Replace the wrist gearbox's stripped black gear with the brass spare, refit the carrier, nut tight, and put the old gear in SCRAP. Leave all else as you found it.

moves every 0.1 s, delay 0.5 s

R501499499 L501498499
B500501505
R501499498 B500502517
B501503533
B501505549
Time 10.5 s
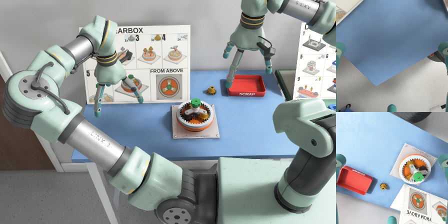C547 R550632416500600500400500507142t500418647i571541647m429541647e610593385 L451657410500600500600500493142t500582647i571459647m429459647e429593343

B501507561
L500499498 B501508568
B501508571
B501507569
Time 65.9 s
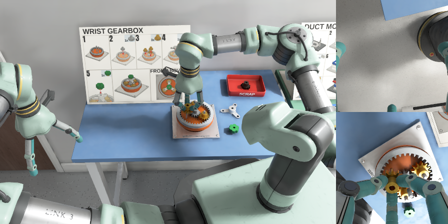C547 R511674419500600501585500552016t500484646i514508647m486508646e582610414 L411657362500600500595500532142t500582647i571459647m429459647e417593291

R501506499
R502506499
R502506499
R502506500
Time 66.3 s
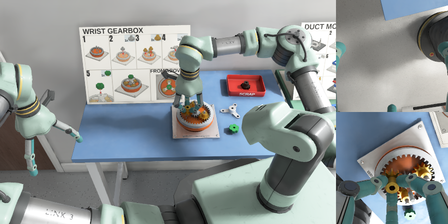C547 R511677419500600501585500552016t500484646i514508647m486508646e582612415 L411657362500600500595500532142t500582647i571459647m429459647e417593291

R502506499
R501506499
R501506499
R501506499
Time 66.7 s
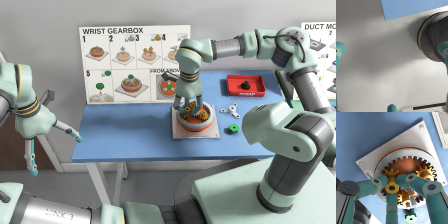C547 R511679419500600501585500552016t500484646i514508646m486508646e582613415 L411657362500600500595500532142t500582647i571459647m429459647e417593291

R502506499
R502506499
R502505500
hold
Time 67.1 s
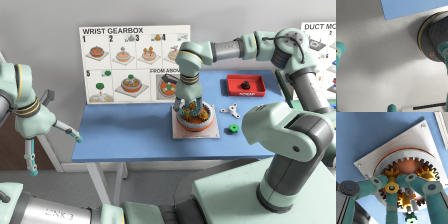C547 R511682419500600501585500552016t500484646i514508646m486508646e581615416 L411657362500600500595500532142t500582647i571459647m429459647e417593291

hold
hold
hold
R501500499t500504498i494497497m506497497
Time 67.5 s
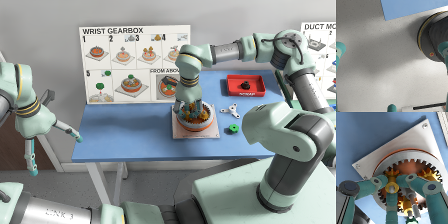C547 R511684419500600501585500552016t500484646i514508646m486508646e581616416 L411657362500600500595500532142t500582647i571459647m429459647e417593291

R501499499500499500500t500501500i500500501m501500500
R501499499500500500500t500499500i501501500m499501500
R502498499t500497500i502501500m498501500
R502495499t500496500i503502500m497502500
R502490499t500492500i507504500m493504500
R501481499t500494500
R501472499t500498500i503502500m497502500
R502464500500497500500t500496500i505503500m496503500
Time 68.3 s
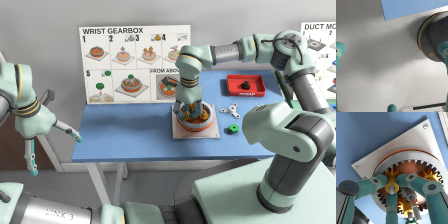C547 R511684419499600501585500552020t500482647i515509647m484509647e581616416 L411657362500600500595500532142t500582647i571459647m429459647e417593291

R505461501500494500500t500496500
R514467505500491500500i503502500m497502500
R525476509500489500500
R539489516500488500500
